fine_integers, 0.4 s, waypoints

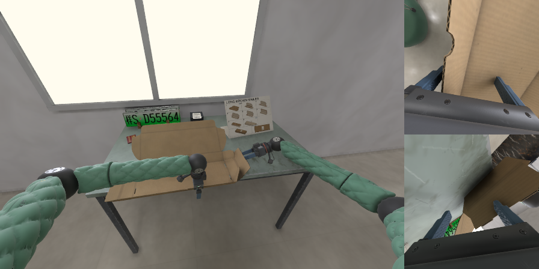R 795 -366 922, 7 91 -41, -85 27 46, 97. L 658 -58 865, 17 1 -98, 98 4 17, 110. Base. Camera 149 -17 1536, 83 -11 -55, -14 -99 0
79513,-36585,92240,-10391,19804,12297,9741,65774,-5794,86485,20869,21746,1912,10997,0,0,0

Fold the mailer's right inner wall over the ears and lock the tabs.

84927,-33289,92966,-11372,18458,14656,10853,65727,-5766,85670,21100,21915,1535,10993,1,3,-1
